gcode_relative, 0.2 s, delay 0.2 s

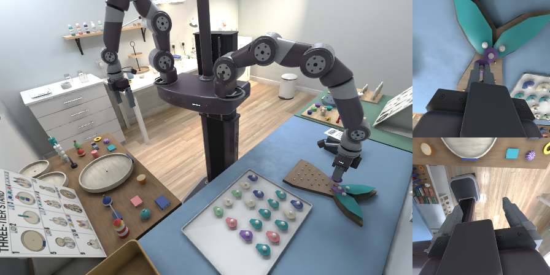R 259 -288 1099, 0 0 -100, 0 -100 0, 94. L 34 661 869, 0 0 -100, 98 -21 0, 12. Base. Camera 753 564 1489, -65 -49 -58, -55 83 -8

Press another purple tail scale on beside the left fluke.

T2 G91 G1 X0.0 Y-0.4 Z-10.9 A0.0 B0.0 C-0.3 S0.0
